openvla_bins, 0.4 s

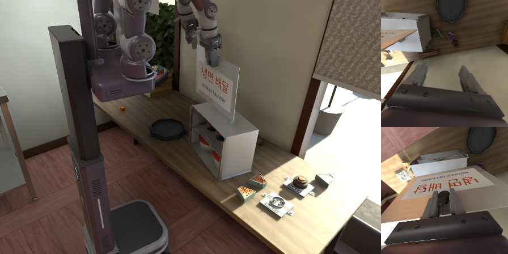R 93 -275 1259, 13 78 61, -48 -49 73, 26. L 10 -425 1498, 19 79 58, -30 -52 80, 75. Base. Camera 946, 5 -85 -53

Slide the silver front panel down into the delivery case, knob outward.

88 170 115 128 135 135 45 129 128 129 128 128 128 205 128 128 128
